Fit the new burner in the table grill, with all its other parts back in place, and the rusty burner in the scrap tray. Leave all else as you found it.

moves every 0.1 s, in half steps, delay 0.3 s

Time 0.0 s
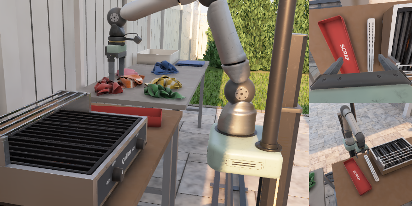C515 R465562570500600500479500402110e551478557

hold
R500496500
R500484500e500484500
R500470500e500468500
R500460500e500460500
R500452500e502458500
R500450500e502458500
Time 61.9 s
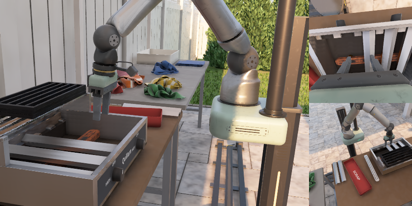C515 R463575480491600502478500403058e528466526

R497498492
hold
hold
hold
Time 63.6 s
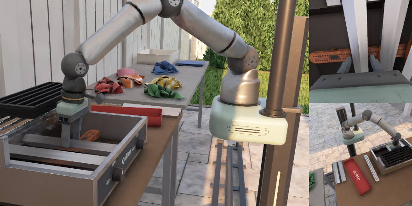C515 R442596477491600502478500403058e511489519

hold
R502500500500500500460
R502500500500500500460
R500500500500500500490
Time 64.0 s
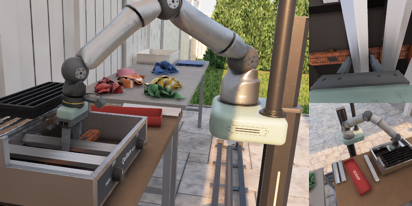C515 R442598477491600502478500403058e510491518

R500500500500500500490
R500500500500500500490
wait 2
R500486500
R500472500
R500452500
R500438498
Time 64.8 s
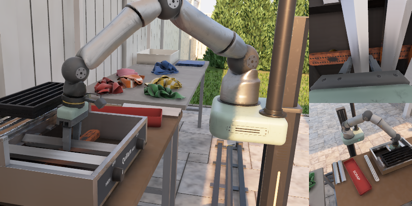C515 R442598477491600502478500403050e510490518

R500444498
R500460500
R500480500
R500490500
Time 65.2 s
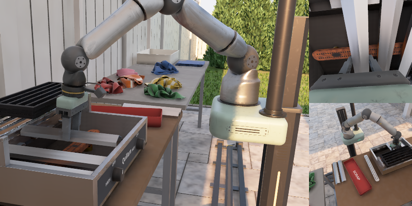C515 R442589477491600502478500403050e513486519

hold
hold
hold
R509500507
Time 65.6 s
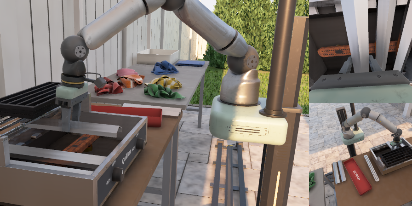C515 R442583477491600502478500403050e514483520

R523500518
R543498535
R560498550
R571498561
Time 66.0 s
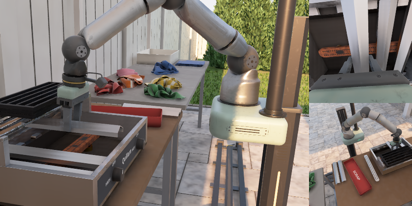C515 R443583478491600502478500403050e514482521

R577498565
R577498569
R575498573
R574498575
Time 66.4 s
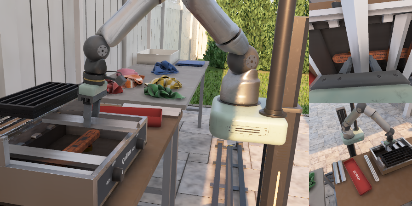C515 R457583489491600502478500403050e522472526

R570498577
R566498579
R562500582
R554500586
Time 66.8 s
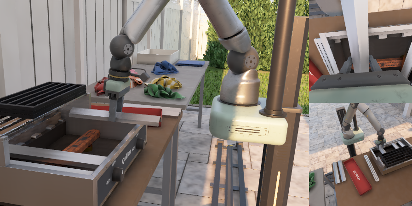C515 R474583506491600502478500402050e532460535

R545500593
R531506596
R519516599e502496548
R503530596e479510548
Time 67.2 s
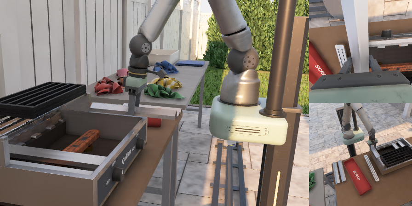C515 R487583525491600502478500402050e542453543

R491540593
R480548588
R476556582
R475564574
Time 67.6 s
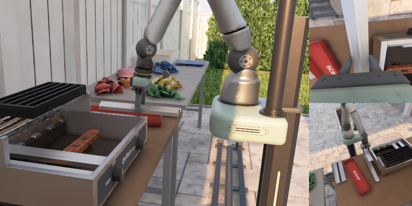C515 R489589547491600502478500402050e542452554

R479570564
R487572543
R493568521
R498552506
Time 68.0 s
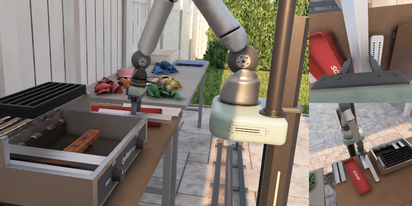C515 R484602564491600502478500403050e530460563

R500536500
R500518498
R500504500
hold
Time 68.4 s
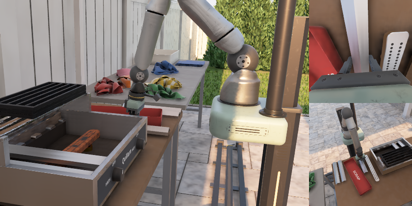C515 R483616569491600502478500403050e518471567

hold
R500502500500500500510
R500502500500500500508
hold
hold
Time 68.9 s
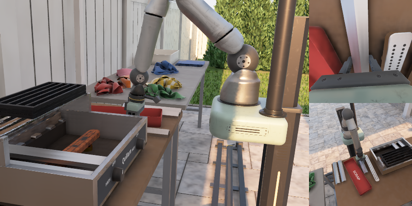C515 R483617569491600502478500403050e516473566

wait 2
R500486500
R500470500
R500444500
R500422498
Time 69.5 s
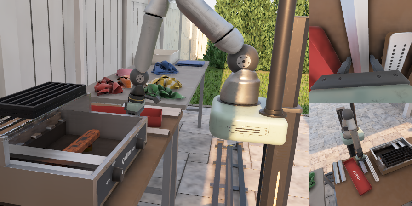C515 R483617569491600502478500403058e516473566

R499410490
R496410478
R489422453
R483438427
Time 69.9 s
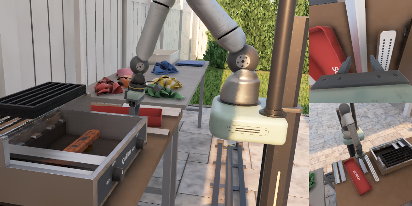C515 R483603568491600502478500403058e525465567

R477458409
R477472401
R476482397
R476488397
